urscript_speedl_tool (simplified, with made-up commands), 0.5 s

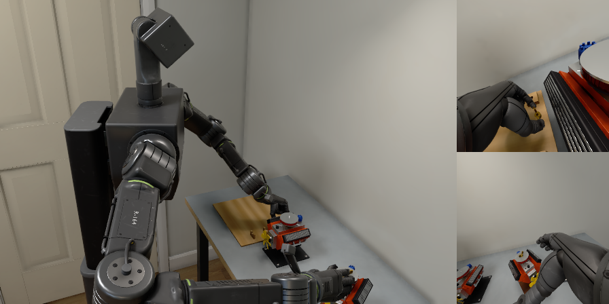R 217 666 717, -2 58 81, 100 -1 2, 81, tips 12 -21 97, 17 101 98, 3 101 98, -11 101 96, -23 96 79. L 202 883 1206, 17 96 -23, -80 0 -60, 13, tips 13 -22 104, 13 -58 105, 5 -37 53, -8 -34 48, -18 -34 43. Base. Camera 940, 1 45 89, 100 -2 0

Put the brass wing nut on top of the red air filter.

right: speedl(in_tool([0.000, 0.000, 0.000, 0.00, 0.00, 0.00]), a=5)
right: rq_move(0)
right: set_thumb([0.000, 0.000, 0.000])
right: set_index([0.000, 0.000, 0.000])
right: set_middle([0.000, 0.000, 0.000])
right: set_ring([0.000, 0.000, 0.000])
right: set_little([0.000, 0.000, 0.000])
left: speedl(in_tool([0.035, 0.006, -0.085, -0.15, 0.00, 0.50]), a=5)
left: rq_move(255)
left: set_thumb([0.000, 0.000, 0.000])
left: set_index([0.000, 0.000, 0.000])
left: set_middle([0.000, 0.000, 0.000])
left: set_ring([0.000, 0.000, 0.000])
left: set_little([0.000, 0.000, 0.000])
set_base([0.000, 0.000, 0.000])
